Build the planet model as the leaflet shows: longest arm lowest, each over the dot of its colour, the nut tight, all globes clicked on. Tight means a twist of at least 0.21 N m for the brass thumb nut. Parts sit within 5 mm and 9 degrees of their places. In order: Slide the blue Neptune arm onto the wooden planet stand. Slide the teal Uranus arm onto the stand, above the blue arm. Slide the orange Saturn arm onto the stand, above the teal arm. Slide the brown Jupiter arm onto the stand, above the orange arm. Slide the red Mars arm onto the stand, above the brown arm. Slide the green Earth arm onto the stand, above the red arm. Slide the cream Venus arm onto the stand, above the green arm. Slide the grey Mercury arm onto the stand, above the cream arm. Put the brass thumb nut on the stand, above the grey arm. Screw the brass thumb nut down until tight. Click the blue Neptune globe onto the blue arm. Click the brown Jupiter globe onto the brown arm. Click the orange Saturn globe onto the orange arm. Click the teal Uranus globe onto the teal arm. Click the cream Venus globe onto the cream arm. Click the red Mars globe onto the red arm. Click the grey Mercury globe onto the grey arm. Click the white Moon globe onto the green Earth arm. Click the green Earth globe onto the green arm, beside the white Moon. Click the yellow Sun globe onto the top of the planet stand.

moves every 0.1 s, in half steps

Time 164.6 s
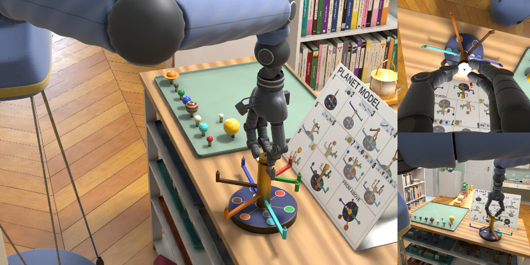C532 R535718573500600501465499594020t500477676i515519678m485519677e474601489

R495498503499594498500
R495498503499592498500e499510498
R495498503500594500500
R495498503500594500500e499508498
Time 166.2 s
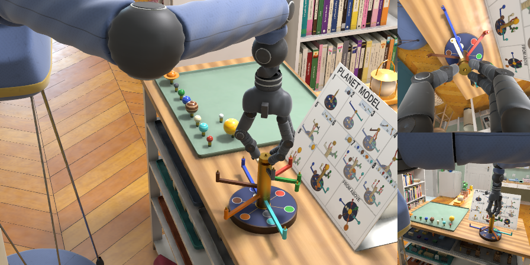C532 R534718573501600500598499478021t500477676i515520678m485521678e474606488

Rt500504499i500496499m500496499
Rt500501500i500499500m500499500
Rt500499500i500501500m500501500
Rt500497500i500502500m500502500
Rt500497500i500503500m500503500
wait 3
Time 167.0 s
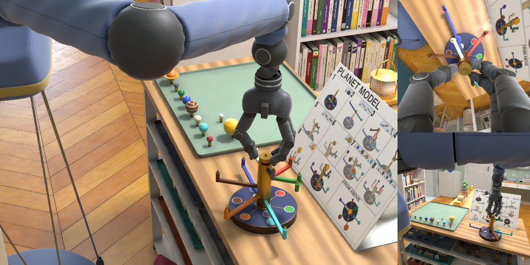C532 R534718573500600500598500478027t500474676i515523678m485524678e474606488

R499496503500494500500e501492502
R501494502500480500500e503478505
R500492500500460500500i500502500e500472504
R500494500500434500500t500499500e498480501
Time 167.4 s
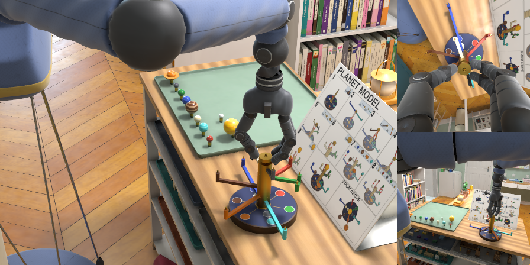C532 R535718573500600500600500494027t500474676i515524678m485524678e475602489

R498496501500414500500m500501500
R498496501501406502500
R496498502498404501500e501492502
R497498504500404500500
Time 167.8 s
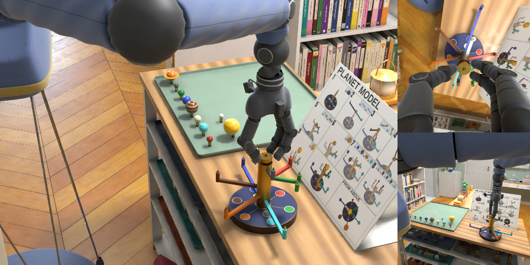C532 R535718573500600500582500558029t500473676i515525678m485525678e475600489

R499496503500406500500
R498496501498406501500e504492503
R498496501498406501500
R497496504500404500500e502494504
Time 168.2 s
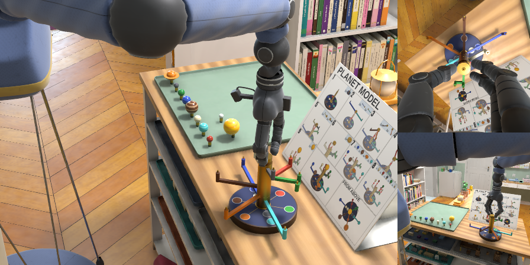C532 R535717573500600500524500597030t500473676i515525678m485525678e476598490

R496498502500404500500
R498496501500406500500e497490499
R498496501500406500500
R497496504500406500500
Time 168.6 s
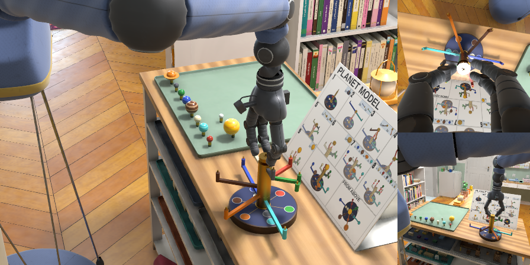C532 R535717573500600500454500589030t500473676i515525678m485525678e475596490

R496498502500406500500e502496504
R498498501500406500500
R498496501500406500500
R496496502500408500500
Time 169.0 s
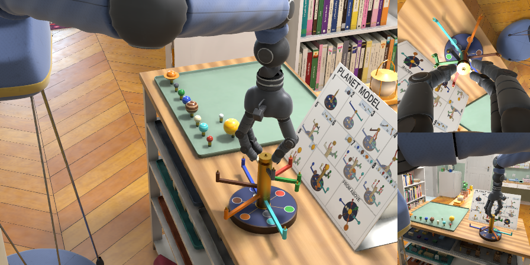C532 R535718573500600500407500537030t500473677i515525678m485525678e475595491

R496496502500408500500
R496496502500406500500
R499498503500406500500e501494502
R499498503500406500500
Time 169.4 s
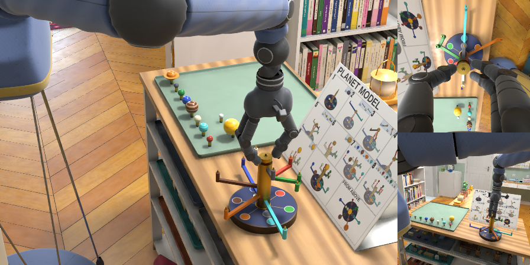C532 R535717573500600500405500468030t500473677i515525678m485525678e476594491

R496496502500406500500
R496496502500406500500e502494504
R496496502500404500500
R498496501500406500500e503492505
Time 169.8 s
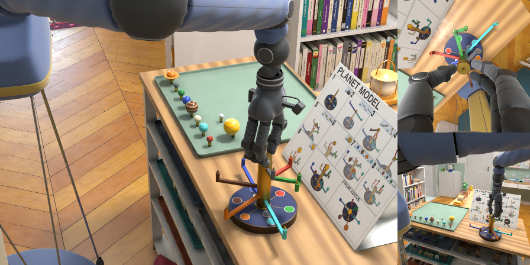C532 R535717573500600500449500414030t500473677i515525678m485525678e476592492

R496498502500406500500
R499496503500406500500e499488503
R498496501500406500500
R498496501500404500500
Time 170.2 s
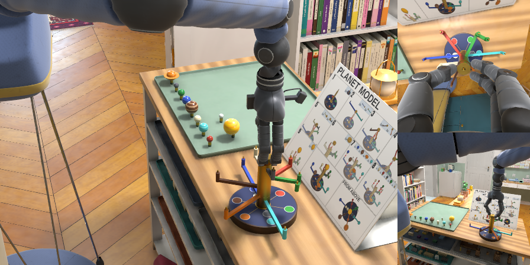C532 R535717573500600500518500402030t500473677i515525678m485525678e476589493

R496498502500404500500e502490504
R496498502500416500500
R499500503500442500500e501510497
R498502501500466500500
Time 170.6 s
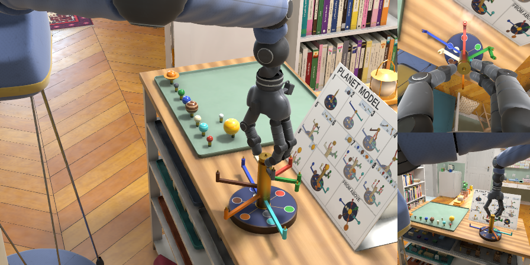C532 R535718573500600500570500429030t500473676i515525678m485525678e476588493

hold
R496496502500496500500
hold
hold
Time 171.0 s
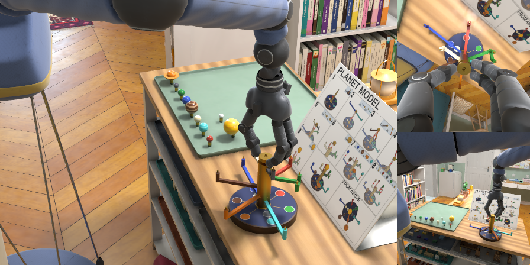C532 R535718573500600500575500434030t500473676i515525678m485525678e476589493

R499498503t500505500i500494500m500496500
hold
Rt500501500m500496500
Rt500499500i500494500m500496501
Ri500499500m500496501
Rt500503499i500498499m500500499
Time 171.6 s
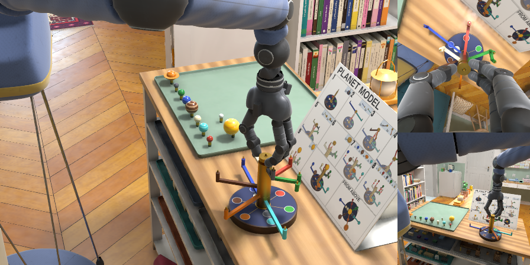C532 R535718573500600500575500434024t500474677i515519679m485520679e476589493

Rt500507498i500497498m500498498
Rt500509497i500495498m500497498
R496496502499518498500
R496496502499556498500i500495498m500496499
R498496501500584500500t500508498i500494498m500496499
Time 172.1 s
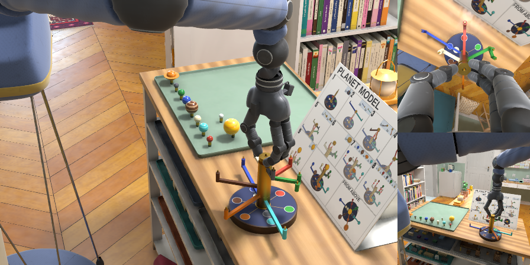C532 R535718573500600500561500421021t500476676i515519678m485520677e476590493

R498496501500592500500i500493498m500495499e501514497
R496496502500592500500t500509497m500495498
R497496504500594500500e497510495
R496496502499594498500t500510497i500492498m500494498
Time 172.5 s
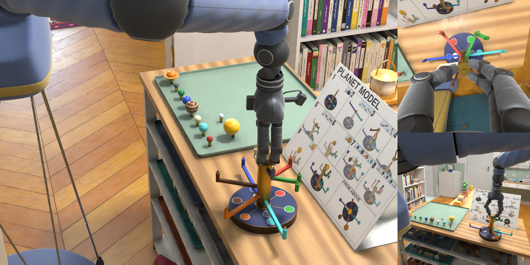C532 R535718573500600500496500400020t500477676i515519678m485519677e476592492

R497496504499594498500m500495499
R497496504500594500500e501512497
R496496502500594500500
R496496502500592500500
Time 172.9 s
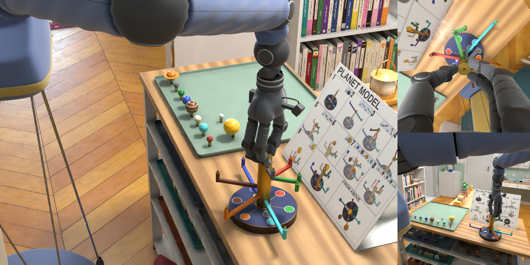C532 R535718573500600500432500427020t500477676i515519678m485519678e476594491

R496496502500594500500e498510496
R497496504500594500500
R497496504499594498500
R497496504499592498500e498510496
